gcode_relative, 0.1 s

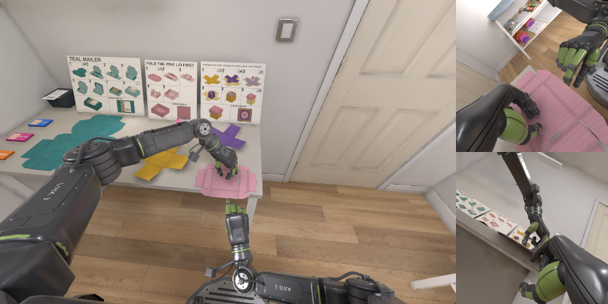R 395 38 764, 87 25 -43, 41 10 90, 26, tips 15 19 125, 15 75 126, 6 44 74, -10 40 66, -21 39 60. L 507 63 817, 1 8 -100, 16 98 8, 12, tips 15 -32 125, 23 -59 125, 6 -60 125, -10 -40 66, -21 -39 60. Base. Head 6 46. Camera 102 9 1372, 69 7 -72, 10 -99 0

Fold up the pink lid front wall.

T1 G91 G1 X0.8 Y-0.4 Z6.6 A-0.7 B2.1 C0.0 S25.9
T2 G91 G1 X0.1 Y-0.1 Z-0.6 A0.0 B0.0 C0.0 S13.4
T2 M100 (index) -0.1 -0.9 -0.1
